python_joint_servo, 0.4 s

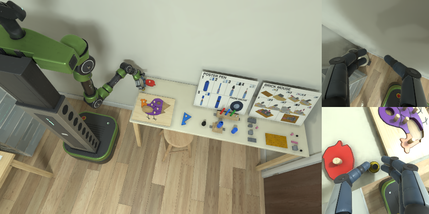R joints 27 -11 113 -22 -68 153, 340 -490 795, -36 -51 -78, -93 25 26, 24, tips 0 -21 145, 12 21 146, -12 19 147. L joints 39 -18 131 34 -90 63, 408 410 871, 48 43 -77, 36 -89 -27, 39, tips 0 29 145, 12 -27 146, -12 -27 146. Torso joints 589. Base. Camera -540 -765 2176, 46 6 -88, 20 -98 4
right.servo_j([0.466, -0.197, 1.975, -0.382, -1.194, 2.670])
right.gripper.move(0.024)
right.move_thumb(0.000, -0.021, 0.145)
right.move_index(0.012, 0.021, 0.146)
right.move_middle(-0.012, 0.019, 0.147)
left.servo_j([0.676, -0.315, 2.288, 0.601, -1.579, 1.093])
left.gripper.move(0.039)
left.move_thumb(0.000, 0.029, 0.145)
left.move_index(0.012, -0.027, 0.146)
left.move_middle(-0.012, -0.027, 0.146)
torso.move(0.589)
base.move(0.000, 0.000, 0.000)

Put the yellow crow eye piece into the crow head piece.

right.servo_j([0.465, -0.197, 1.962, -0.383, -1.182, 2.675])
right.gripper.move(0.010)
right.move_thumb(0.000, -0.013, 0.145)
right.move_index(0.012, 0.015, 0.147)
right.move_middle(-0.012, 0.010, 0.147)
